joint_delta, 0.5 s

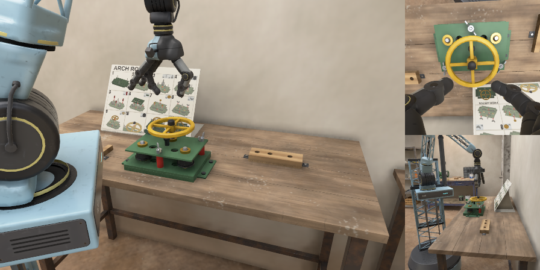R joints -10 16 48 119 -17 50 -72, 389 407 251, 2 0 -100, -77 64 -2, 64, tips 0 -45 170, 30 125 157, 0 42 172, -30 125 157. Torso joints 496. Base. Camera 244 -537 510, 24 88 -40, 96 -27 -1

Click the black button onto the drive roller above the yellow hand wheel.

done
